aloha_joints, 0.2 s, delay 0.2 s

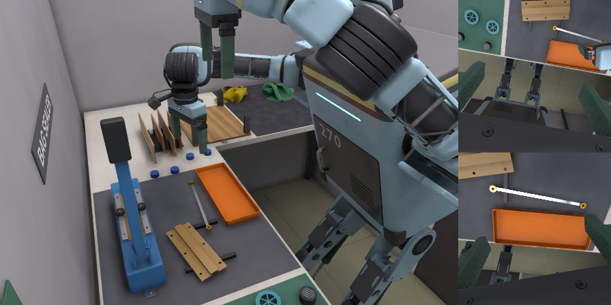R joints 108 43 -74 108 94 -105 43, 457 -201 1077, -1 0 -100, 37 -93 0, 110. L joints 146 2 -81 60 120 -115 68, 433 -6 1346, 0 0 -100, 0 -100 0, 110. Torso joints 465. Base. Camera 621 589 1529, -28 -80 -53, -94 34 -1
[2.549, 0.041, -1.413, 1.053, 2.092, -2.013, 1.185, 1.00, 1.878, 0.748, -1.293, 1.879, 1.643, -1.830, 0.758, 1.00, 0.465, 0.000, 0.000, 0.000]

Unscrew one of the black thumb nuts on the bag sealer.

[2.549, 0.049, -1.412, 1.064, 2.094, -2.012, 1.190, 1.00, 1.879, 0.745, -1.293, 1.882, 1.644, -1.831, 0.764, 1.00, 0.465, 0.034, -0.044, 0.023]
